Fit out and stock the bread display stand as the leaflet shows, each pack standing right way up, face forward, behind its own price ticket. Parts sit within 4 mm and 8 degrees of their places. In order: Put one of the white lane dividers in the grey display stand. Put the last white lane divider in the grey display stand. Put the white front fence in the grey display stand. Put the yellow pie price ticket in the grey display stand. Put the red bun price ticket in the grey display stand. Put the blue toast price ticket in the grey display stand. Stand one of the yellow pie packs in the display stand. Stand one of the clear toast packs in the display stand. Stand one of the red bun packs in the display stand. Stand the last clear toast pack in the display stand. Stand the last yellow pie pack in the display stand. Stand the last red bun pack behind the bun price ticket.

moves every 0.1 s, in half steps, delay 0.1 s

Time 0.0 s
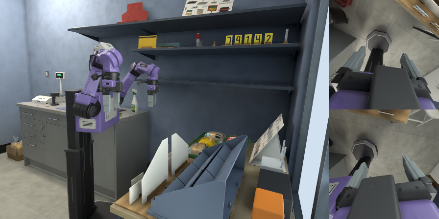C509 R437540476500600500487500401094e401483551 L476550576500600500486500401094e439492651

hold
R500494500 L500494500
R500482500e500482500 L500482500e500482500
R500464500e500464500 L500464500e500464500
R500446500e500448500 L500446500e500448500
R498434501e497442499 L498434501e497442499
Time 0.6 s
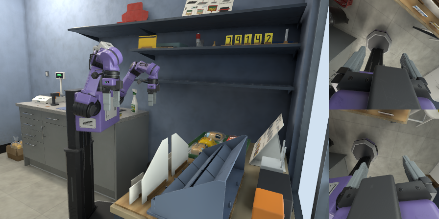C509 R438538476500600500487500401094e401481551 L476547576500600500486500401094e439490651

R498434501e497442499 L498434501e497442499
R500440500e497444499 L500440500e497444499
R500446500e500446500 L500446500e500446500
R500448500e500446500 L500448500e500446500
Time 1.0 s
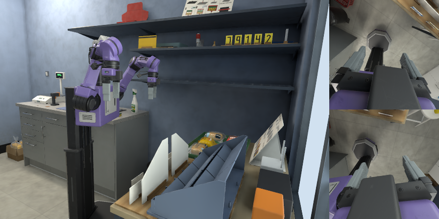C509 R437527476500600500487500401094e400472551 L476537576500600500486500401094e439481651

R500456500e504446502 L500458500e503448501
Re504462502 L500472500e503462501
hold
hold
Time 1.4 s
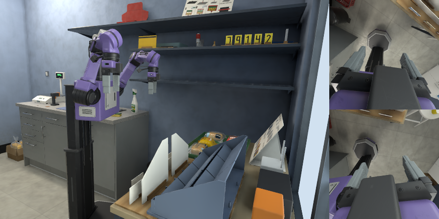C509 R437520476500600500487500401094e401463551 L476530576500600500486500401094e439472651

hold
hold
hold
hold
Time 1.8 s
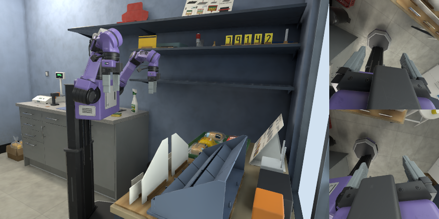C509 R438520476500600500487500401094e401463551 L476529576500600500486500401094e439472651

B502500498
B510500490
B521500478
B533499465
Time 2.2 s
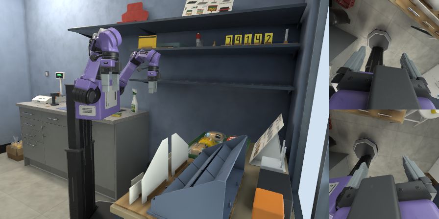C509 R437519475500600500485500401094e402463551 L477529574501600499485500401094e441472650

R511504495 B544498454
R508504494 L510504493 B553497445
R504502495 B559497440
B564496436
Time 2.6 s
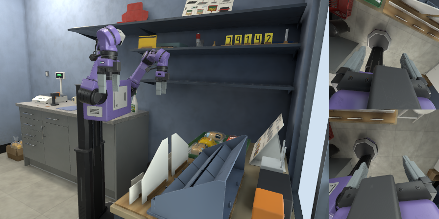C509 R438520462500600500471500404094e413463544 L493529555500600500470500404094e464471638

L497500497 B566496433
B565496433
B562496436
B558497441
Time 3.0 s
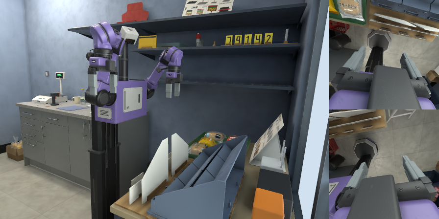C509 R437520445500600500452500412094e428463531 L509529525500600500452500412094e497472612

B551497449
B541498458
B530499469
L495496509 B519499482
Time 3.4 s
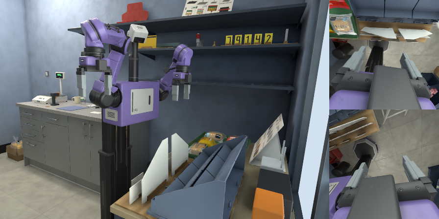C509 R434520433500600500440500420094e437463518 L517530501500600500440500420094e519472588

R496496507
hold
hold
hold
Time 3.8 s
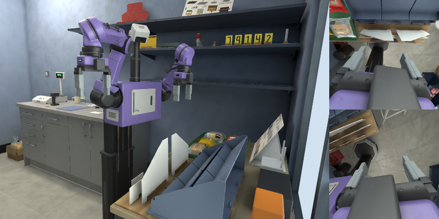C509 R433520432500600500438500421094e440463515 L517529499500600500438500421094e523472582

hold
hold
hold
hold
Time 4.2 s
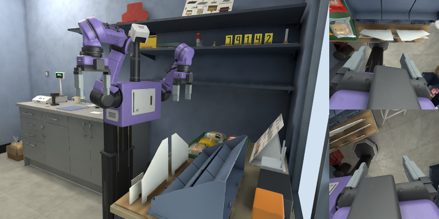C509 R433520431500600500438500421094e440463515 L517529498500600500438500421094e523471583

hold
hold
hold
hold
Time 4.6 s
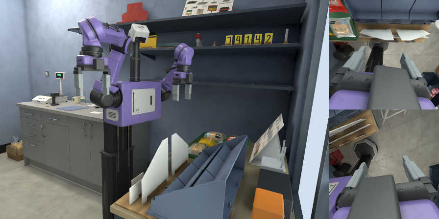C509 R433520432500600500438500421094e440463515 L517529499500600500438500421094e523471582

hold
hold
hold
hold
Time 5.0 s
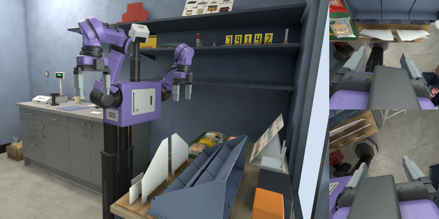C509 R433520432500600500438500421094e440463515 L517529499500600500438500421094e523471582

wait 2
R501506503503498502500
R503520506509494505500
R507540513517486510500e496498479
R509562521526476515500e491496467
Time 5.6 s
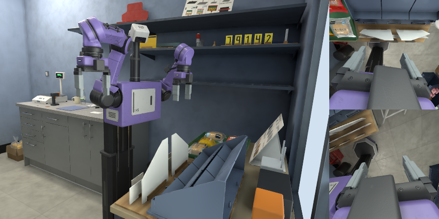C509 R433521432499600502439501421094e440463515 L517529499500600500438500421094e523471582

R511582529534466521500e488496456
R513598539543456526500e487498445
R513608551551446528500e485500432
R514610561555436528500e481504423
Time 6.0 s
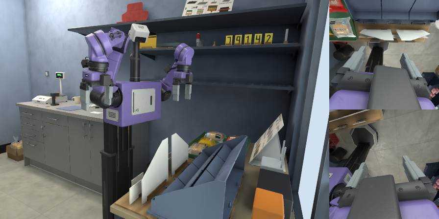C509 R435533436487598518453510413094e438462508 L517529499500600500438500421094e523471582

R515608568558424528500e478508417
R518602571557414525500e475512413
R520594571556404522500e474518408
R528582566551396515500e468524405
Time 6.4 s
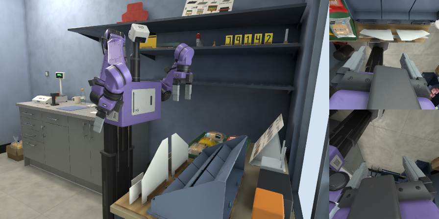C509 R437551446461584537486535407094e435463495 L517529498500600500438500421094e523471582

R536572559547392506500e464530404
R550560550540388497500e459534409
R564548542535388487500e457540412
R577536534524390477500e454542417
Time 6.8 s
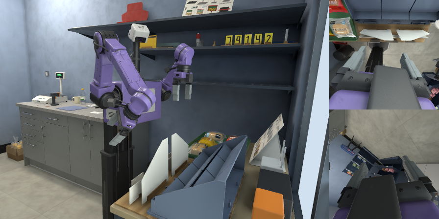C509 R443564456435571527535560428094e430468480 L517529498500600500438500421094e523471582

R593522526513396468500e453544424
R605510522500404459500e455542434
R616496518493416450500e455542441
R626480515489444437500e449546444
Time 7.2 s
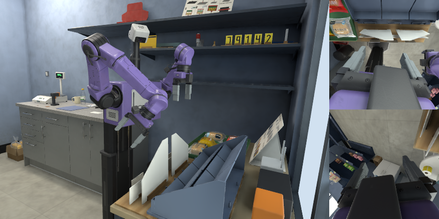C509 R456569461439579494576557469094e423475467 L517529499500600500438500421094e523471582

R632468509495488426500e439552445
R624462500507530422500e434554450
R607460488517552427500e437552456
R586460481522556439500e446546465
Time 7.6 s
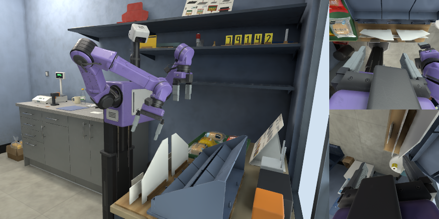C509 R477565463474595482596523482094e414482459 L517529499500600500438500421094e523472582

R564464480519548453500e457538474
R543472485516536468500e470528484
R525482491e483518490
R512492495505510491500e491508495
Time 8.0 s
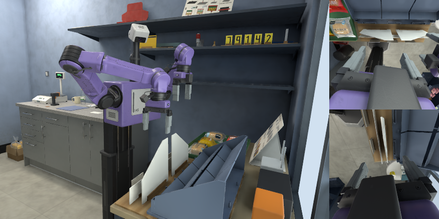C509 R489559460500600496590498457094e407489454 L517529498500600500438500421094e523471582

Re497504498
hold
hold
R499526502500500500460 L499510502500510500460
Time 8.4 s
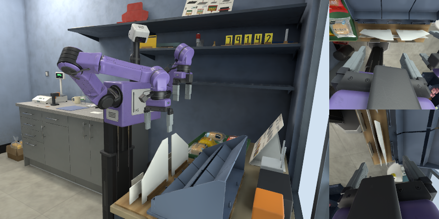C509 R491558459504600498588496453094e406490453 L517529499500600500438500421094e523471582

R499552502500500500460 L500520504500520500460
R499570502500500500460 L500532509501532498460
R500568500500500500476 L501540510501540498476
R499548502 L500546512501546498500
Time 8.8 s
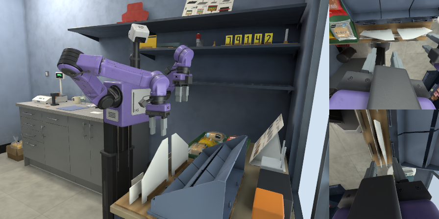C509 R490564459504600498588496453040e407492452 L517532499500600500431500427034e525472583

R499526502 L500548512500548500500
L499550513500548500500e539524503
L499548513501548498500e539526503
R500500500 L499550513501548498500
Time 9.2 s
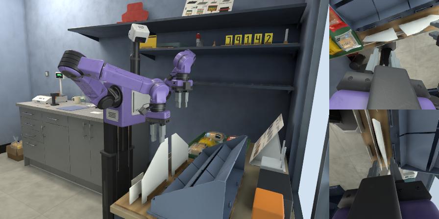C509 R490570459504600498588496453030e408493451 L517540501501600500415501448030e530475583

L499548511501548498500
L499550511501548498500
L499548511498548499500
L498550512498550499500
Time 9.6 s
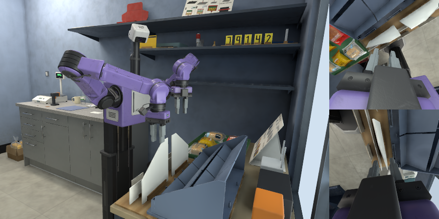C509 R490570459504600498588496453030e408493451 L517548503502600500404502473030e535479583

L499548513500550500500e534532501
L499548513501548498500e533534498
L500550512501548498500e531536497
L499550511501548498500e529536498
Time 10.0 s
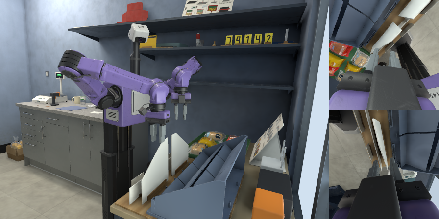C509 R490570460504600498588496453030e408493451 L517556505503600499400503501030e541484583

L499550511501548498500e529536498
L498548512501548498500
L499546511499546497500
L499540511501540498500
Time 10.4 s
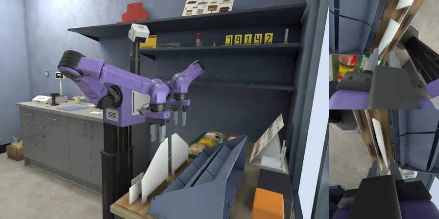C509 R490570459504600498588496453030e408493451 L517564506503600499404504528030e545490583

L500532509500532500500
L500518504500520500500
hold
L500502500
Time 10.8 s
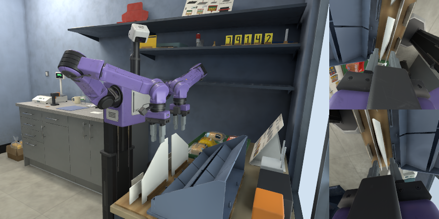C509 R490570459504600498588496453030e408493451 L517570508504600498411504546030e548494583

hold
hold
L500524504
L502550508e512524495
L502572513e517534491
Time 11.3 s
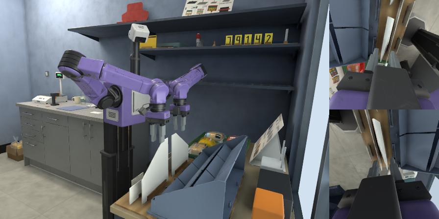C509 R490570459504600498588496453030e408493451 L517571508504600498412504547030e549494583

L502578513e517538491
L502570508e513532489
L502558505e509526489
L501546503e506522490
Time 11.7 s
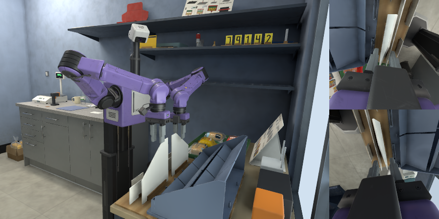C509 R490570459504600498588496453030e408493451 L517583510504600498412504547030e551500581

L499538502e505518491
L500526500
hold
hold
